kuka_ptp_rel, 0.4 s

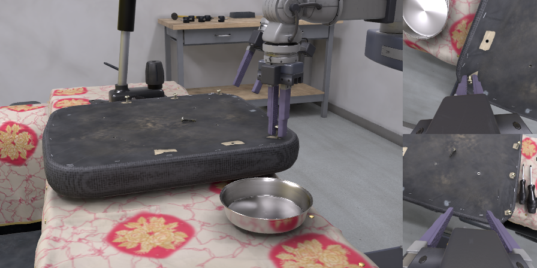R joints -12 21 26 0 -62 0, 596 -55 117, 46 10 -88, 21 -98 0, 80. L joints 6 95 95 0 -90 24, 638 228 89, 0 0 -100, 50 -87 0, 12. Torso joints 698. Camera 1019 1029 378, -25 -91 -32, -96 27 -1

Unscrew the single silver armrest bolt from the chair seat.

L: PTP_REL {A1 -0.03, A2 -0.5, A3 -0.5, A4 -0.09, A5 0.17, A6 47.69}
L: GRIP(9.1)
